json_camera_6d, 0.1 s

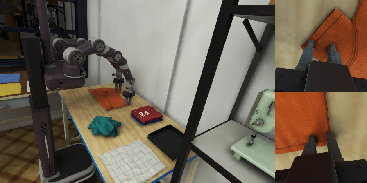R -88 107 1439, -12 91 41, 82 -14 55, 27. L -205 -28 1699, -10 90 42, -82 17 -55, 34. Base. Camera 711, 11 -91 -41
{"right": {"position": [-0.088, 0.107, 1.439], "rotation": [-0.560, -0.396, 0.727, 0.820, -0.143, 0.554], "gripper": 0.027}, "left": {"position": [-0.205, -0.028, 1.699], "rotation": [0.563, 0.398, -0.724, -0.821, 0.166, -0.547], "gripper": 0.034}, "base": [0.000, 0.000, 0.000]}

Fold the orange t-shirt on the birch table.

{"right": {"position": [-0.088, 0.110, 1.439], "rotation": [-0.561, -0.395, 0.728, 0.821, -0.150, 0.551], "gripper": 0.022}, "left": {"position": [-0.206, -0.027, 1.699], "rotation": [0.563, 0.398, -0.724, -0.821, 0.165, -0.547], "gripper": 0.029}, "base": [0.000, 0.000, 0.000]}
